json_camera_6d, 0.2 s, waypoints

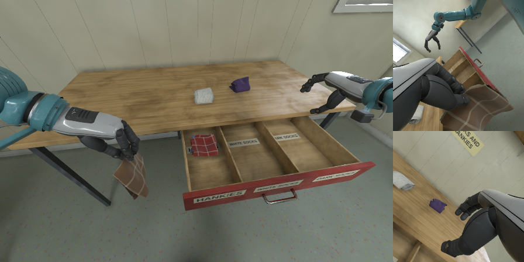R 359 -99 446, -8 26 96, -15 -96 25, 59, tips 15 10 124, 21 84 125, 4 84 125. L -159 54 326, 21 67 72, -96 27 2, 0, tips 16 -37 125, 22 -51 126, 9 -52 126. Base. Head 0 45. Camera 1227, 0 -71 -71
{"right": {"position": [0.359, -0.099, 0.446], "rotation": [-0.985, 0.123, -0.119, -0.150, -0.957, 0.250], "gripper": 0.059, "thumb": [0.015, 0.010, 0.124], "index": [0.021, 0.084, 0.125], "middle": [0.004, 0.084, 0.125]}, "left": {"position": [-0.159, 0.054, 0.326], "rotation": [0.180, 0.694, -0.698, -0.962, 0.272, 0.022], "gripper": 0.000, "thumb": [0.016, -0.037, 0.125], "index": [0.022, -0.051, 0.126], "middle": [0.009, -0.052, 0.126]}, "base": [0.000, 0.000, 0.000], "head": [-0.002, 0.784]}

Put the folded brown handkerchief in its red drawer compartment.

{"right": {"position": [0.359, -0.099, 0.446], "rotation": [-0.985, 0.123, -0.119, -0.150, -0.957, 0.250], "gripper": 0.060, "thumb": [0.015, 0.009, 0.124], "index": [0.021, 0.085, 0.125], "middle": [0.004, 0.085, 0.125]}, "left": {"position": [-0.151, 0.054, 0.330], "rotation": [0.231, 0.685, -0.691, -0.954, 0.299, -0.023], "gripper": 0.000, "thumb": [0.021, -0.079, 0.103], "index": [0.017, -0.023, 0.110], "middle": [0.005, -0.038, 0.119]}, "base": [0.000, 0.000, 0.000], "head": [-0.002, 0.784]}
